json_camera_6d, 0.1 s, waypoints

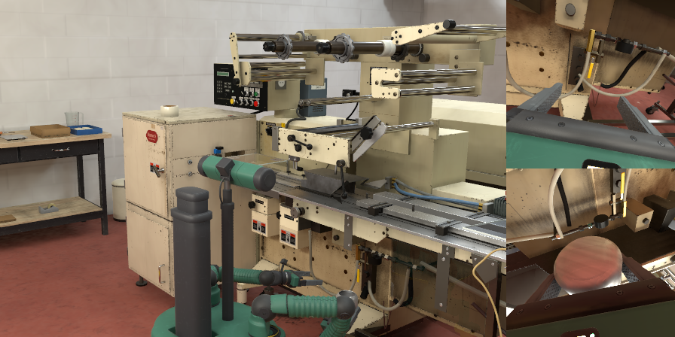R 425 620 2681, 58 -65 49, -73 -14 67, 96. L 298 539 2938, 90 8 43, 41 18 -89, 110. Base. Camera 1622, 0 -98 -20
{"right": {"position": [0.425, 0.620, 2.681], "rotation": [0.369, 0.743, 0.558, -0.727, -0.144, 0.671], "gripper": 0.096}, "left": {"position": [0.298, 0.539, 2.938], "rotation": [0.149, -0.980, -0.134, 0.414, 0.185, -0.891], "gripper": 0.110}, "base": [0.000, 0.000, 0.000]}

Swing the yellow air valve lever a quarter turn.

{"right": {"position": [0.425, 0.618, 2.681], "rotation": [0.370, 0.742, 0.559, -0.726, -0.144, 0.672], "gripper": 0.087}, "left": {"position": [0.298, 0.538, 2.937], "rotation": [0.146, -0.980, -0.136, 0.413, 0.185, -0.892], "gripper": 0.110}, "base": [0.096, -0.010, 0.000]}
